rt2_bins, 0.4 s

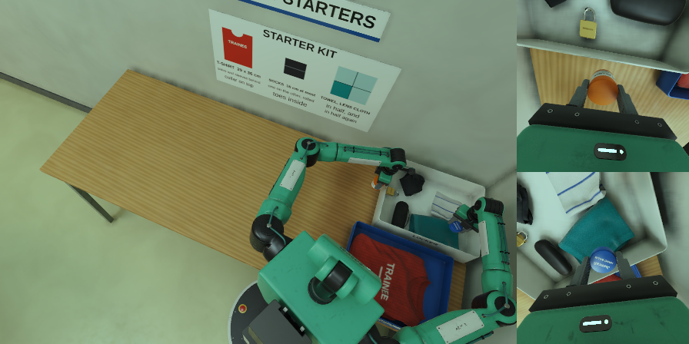R 768 -221 988, 1 2 -100, 8 -100 -1, 48. L 703 136 960, 0 0 -100, -91 -41 0, 51. Base. Camera -203 25 2303, 34 34 -88, 74 -67 3

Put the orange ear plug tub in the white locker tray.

0 128 128 128 128 128 128 150 137 101 145 128 128 128 142 128 128 128
